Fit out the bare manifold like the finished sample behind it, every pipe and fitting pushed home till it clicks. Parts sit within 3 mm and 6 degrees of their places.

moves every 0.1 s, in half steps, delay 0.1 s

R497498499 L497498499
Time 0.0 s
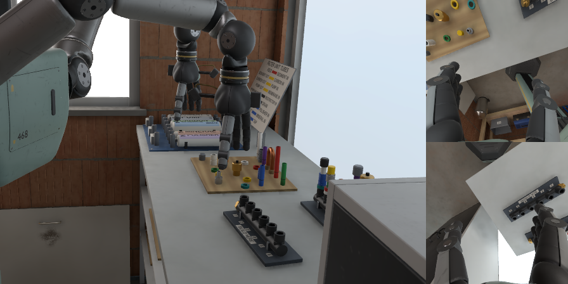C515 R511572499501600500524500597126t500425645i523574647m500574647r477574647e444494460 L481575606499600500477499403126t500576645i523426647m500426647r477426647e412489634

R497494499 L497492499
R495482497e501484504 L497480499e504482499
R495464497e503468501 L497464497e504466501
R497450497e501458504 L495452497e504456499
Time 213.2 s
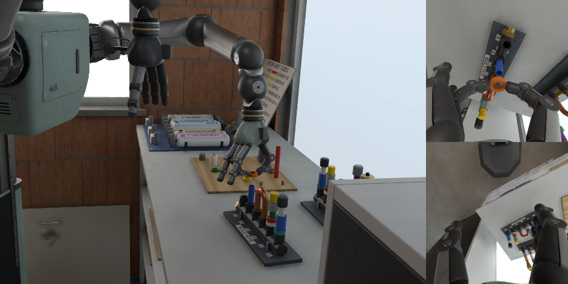C515 R464551514500600500521500598126t500425645i523574647m500574647r477574647e429465447 L528606555504599485585505552023t500523629i523416642m500482631r477417642e490516628

hold
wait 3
L497508499
L498518501501500497500
L498522501503500497500
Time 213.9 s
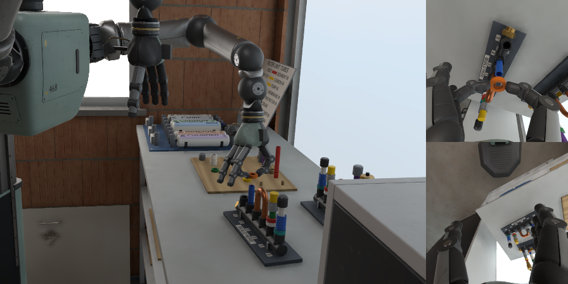C515 R464551514500600500521500598126t500425645i523574647m500574647r477574647e429465447 L528608555504599485585504552023t500523629i523416642m500482631r477417642e490517628

L496522499
L497520499
L498516501
L498512501
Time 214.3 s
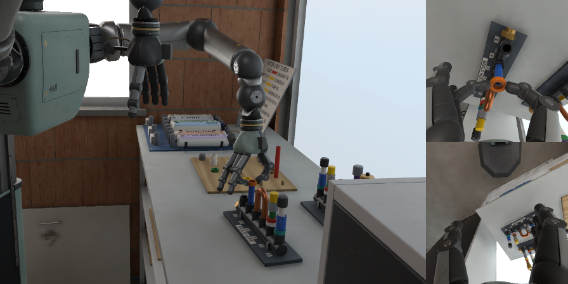C515 R464551514500600500521500598126t500425645i523574647m500574647r477574647e429465447 L528613555505599486585503552023t500523629i523416642m500482631r477417642e491520627

L498510501e502498493
Le502498493
L497500499
hold
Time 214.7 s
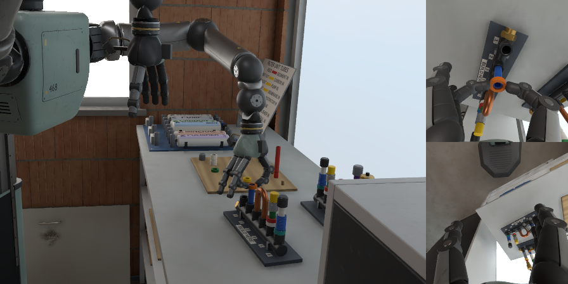C515 R464551514500600500521500598126t500425645i523574647m500574647r477574647e429465447 L528615555505599486585503552023t500523628i523416642m500482631r477417642e491520627

hold
L496510499
L496522499
L498532501
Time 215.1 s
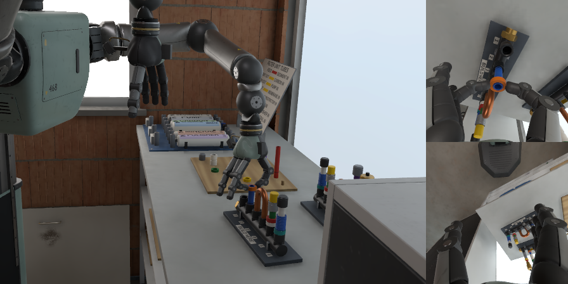C515 R464551514500600500521500598126t500425645i523574647m500574647r477574647e429465447 L528617555505599486585503552023t500523628i523416642m500482631r477417642e491521627

L498534501
L498530501
L498522501499500498500
L498516501
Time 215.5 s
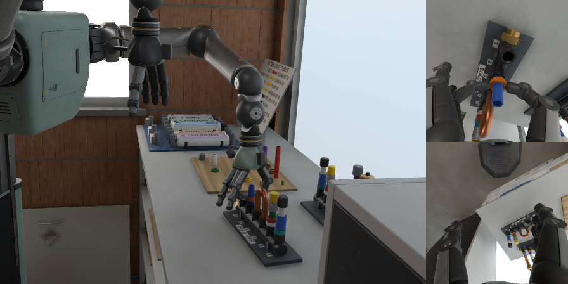C515 R464551514500600500521500598126t500425645i523574647m500574647r477574647e429465447 L529624555505599486585503552023t500523628i523416642m500482631r477417642e491525626

L496512499
L497506499
hold
hold
L498498501t500498499m500503499r500499500
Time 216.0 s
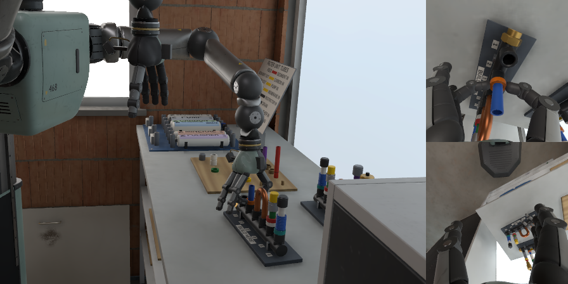C515 R464551514500600500521500598126t500425645i523574647m500574647r477574647e429465447 L528626555505599486585503552023t500523628i523416642m500482630r477416642e491526626

L498496501t500499500m500501500r500499500
Lt500501500m500499500r500501500
Lr500501500
Lt500501500
L497496499t500502500m500499500
L497484499t500504500m500497500
L497466503t500506500i500494496m500493500r500494497
